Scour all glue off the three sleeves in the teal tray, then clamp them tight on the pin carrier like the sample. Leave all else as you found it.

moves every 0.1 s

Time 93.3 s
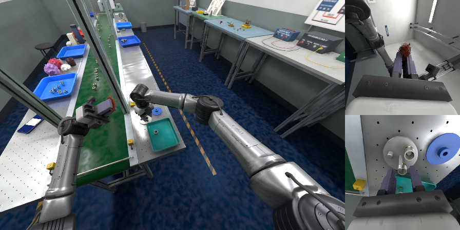C550 R459632361501600499566500575038e535585334 L443570327587459527469412465007e415611237 E462550

R512464483
R521476470
R529493459500500501500
R531508457
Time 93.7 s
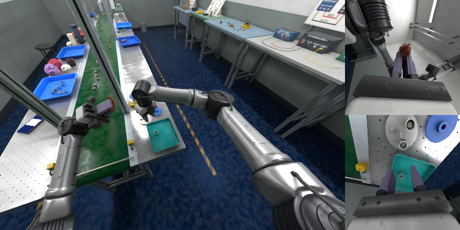C550 R467622350500600500566500575038e547582337 L443570327587459527469412465007e415611237 E462550

R527515462500500500500
R519517472
R512516482
R506511491
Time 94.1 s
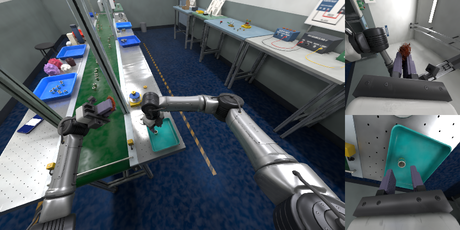C550 R475628338500600500566500575038e557586337 L443570327587459527469412465007e415611237 E462550

hold
hold
hold
R497509502
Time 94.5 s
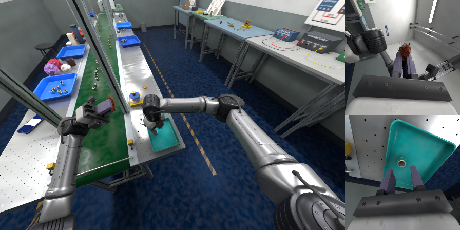C550 R476629337500600500566500575038e557587337 L443570327587459527469412465007e415611237 E462550

R495517504
R496519503
R498515501
R499512500500500501500
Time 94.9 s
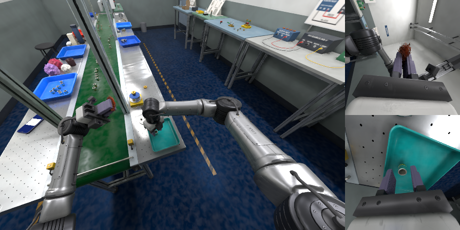C550 R474636338500600500566500575038e556590336 L443570327587459527469412465007e415611237 E462550

R499510501
R500507501
hold
hold
